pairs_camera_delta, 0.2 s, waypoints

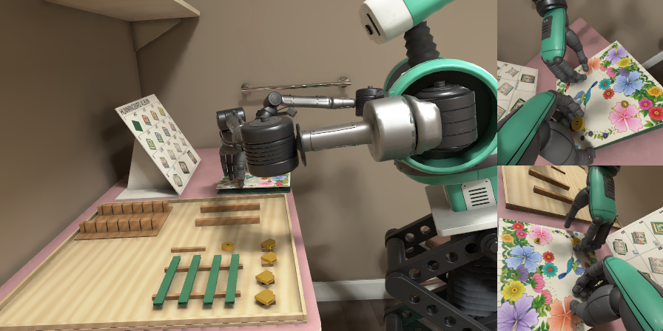R 24 5 1331, 7 96 26, -74 22 -64, 10, tips 15 35 124, 21 59 125, 4 60 125, -13 60 122, -28 62 109. L -22 40 1206, 7 96 27, 5 27 -96, 52, tips 15 -15 124, 21 -81 125, 2 -83 126, -13 -78 121, -28 -81 110. Base. Camera 385, -7 -96 -26

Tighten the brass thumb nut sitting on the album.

R: position x=+3 y=+18 z=+8 rotation rx=+0.3 ry=+0.2 rz=-0.8 grip=+7 thumb thumb_x=-1 thumb_y=-4 thumb_z=+2 index index_x=+0 index_y=+6 index_z=+2 middle middle_x=+0 middle_y=+0 middle_z=+0 ring ring_x=+0 ring_y=+0 ring_z=+0 little little_x=+0 little_y=+0 little_z=+0 | L: position x=+21 y=+1 z=+3 rotation rx=-0.4 ry=+0.6 rz=-0.2 grip=-6 thumb thumb_x=+0 thumb_y=-1 thumb_z=+0 index index_x=+0 index_y=+6 index_z=-1 middle middle_x=+2 middle_y=+5 middle_z=-1 ring ring_x=+0 ring_y=+0 ring_z=+0 little little_x=+0 little_y=+0 little_z=+0 | base forward=+0 left=+0 turn_left=+0.0
